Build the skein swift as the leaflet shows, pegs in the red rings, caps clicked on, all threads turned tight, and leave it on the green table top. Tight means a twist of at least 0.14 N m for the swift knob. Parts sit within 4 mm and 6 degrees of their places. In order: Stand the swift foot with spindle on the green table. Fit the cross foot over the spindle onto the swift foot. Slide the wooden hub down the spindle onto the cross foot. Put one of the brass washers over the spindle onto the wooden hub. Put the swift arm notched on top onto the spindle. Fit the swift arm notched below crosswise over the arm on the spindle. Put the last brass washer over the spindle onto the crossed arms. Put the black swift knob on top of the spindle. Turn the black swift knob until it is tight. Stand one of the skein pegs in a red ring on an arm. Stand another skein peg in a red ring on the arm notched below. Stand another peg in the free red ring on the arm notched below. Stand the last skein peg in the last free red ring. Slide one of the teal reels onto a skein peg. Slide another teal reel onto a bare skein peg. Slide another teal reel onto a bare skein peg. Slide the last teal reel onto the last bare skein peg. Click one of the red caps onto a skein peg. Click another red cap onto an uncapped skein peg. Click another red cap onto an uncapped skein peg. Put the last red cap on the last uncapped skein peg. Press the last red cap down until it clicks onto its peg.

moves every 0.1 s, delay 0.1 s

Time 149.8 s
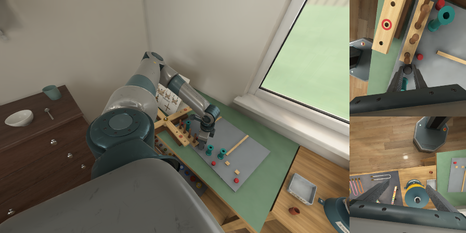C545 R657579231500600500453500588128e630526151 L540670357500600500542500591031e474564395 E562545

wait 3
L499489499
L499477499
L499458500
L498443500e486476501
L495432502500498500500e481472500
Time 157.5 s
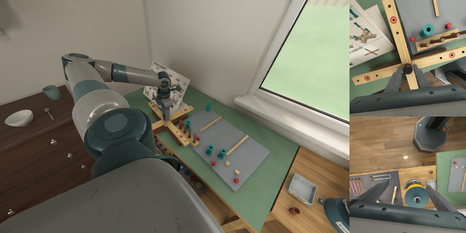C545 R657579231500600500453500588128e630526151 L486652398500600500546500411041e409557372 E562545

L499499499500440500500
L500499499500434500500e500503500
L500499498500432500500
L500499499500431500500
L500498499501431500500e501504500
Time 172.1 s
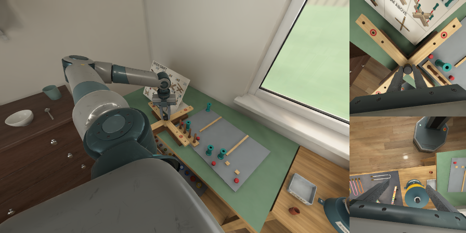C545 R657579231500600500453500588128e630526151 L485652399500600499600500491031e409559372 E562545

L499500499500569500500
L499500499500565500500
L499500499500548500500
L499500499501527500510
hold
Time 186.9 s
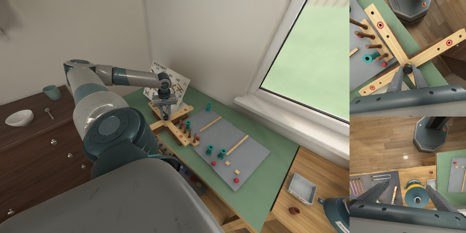C545 R657579231500600500453500588128e631526152 L486653399500600501401500490031e409562372 E562545

L499505498499574500500e502497502
L499505498499574500500e502497502
L499505498500573500500e502496502
L499505498500573500500e502496502
L499505499500573500500e504496503
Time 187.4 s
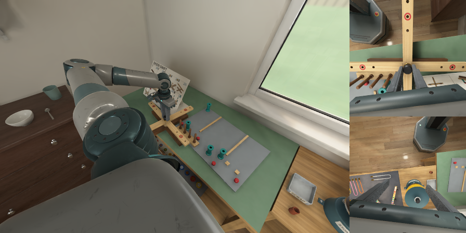C545 R657579231500600500453500588128e631526152 L486653399500600501439500579031e409561372 E562545

L498505499499574501500e503497503
L498505499500574501500e504498503
L498505499500574500500
L498505499500573500500
L499505499500573500500e504496503
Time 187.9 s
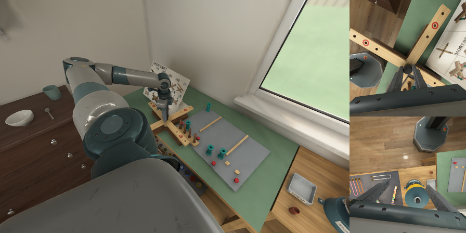C545 R657579231500600500453500588128e630526152 L486653399500600500535500593031e409560372 E562545

L499505499500571501500e503498503
L499505499500561500500
L499505499500548500500
L499505499500537500500
L499505499500532500500
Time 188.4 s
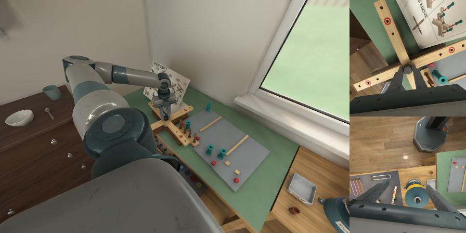C545 R657579231500600500453500588128e631526152 L486653399500600500595500530031e409559373 E562545

L499505499500531500500
L499505499500529500500
L499505499500522500500
hold
hold
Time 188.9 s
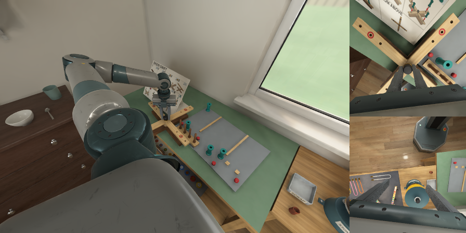C545 R657579231500600500453500588128e631526152 L486653399500600500600500490031e409558373 E562545

hold
hold
L499502500e501505500
L499499500e501505500
Le500502500
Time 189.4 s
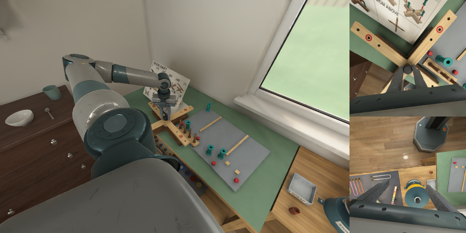C545 R657579231500600500453500588128e631526152 L486653399500600500599500486031e409558373 E562545

L499499499500501500512
hold
hold
hold
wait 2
L500490499
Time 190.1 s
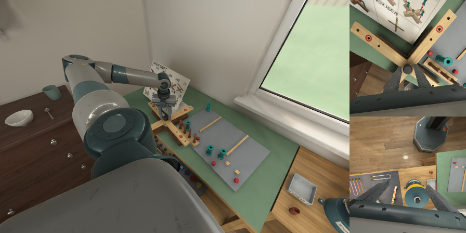C545 R657578231500600500453500588128e630526151 L485653398500600500599500485043e409558372 E562545

L500482499
L502473498500499500500
L507470496500497500500
L521474492500492500500
L537482486500487500500
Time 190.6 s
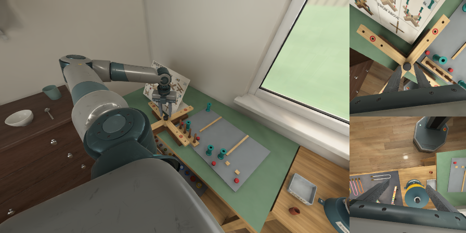C545 R657578231500600500453500588128e631526151 L487645398500600500599500487043e408558371 E562545

L550492482500483500500
L555500480500482500483
L547505482500484500500
L535507486500488500500
L519505492
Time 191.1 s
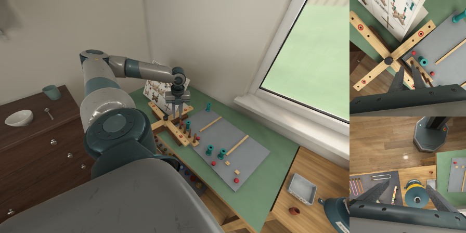C545 R657579231500600500453500588128e630526151 L505643392500600500600500509026e421557381 E562545

hold
L502500498
hold
hold
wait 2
L499507499
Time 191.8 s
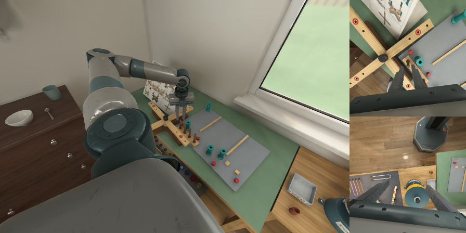C545 R657579231500600500453500588128e630526151 L509644390500600500599500513026e426556383 E562545

L499515500
L499525500
L500529500
L499527499
L499520499
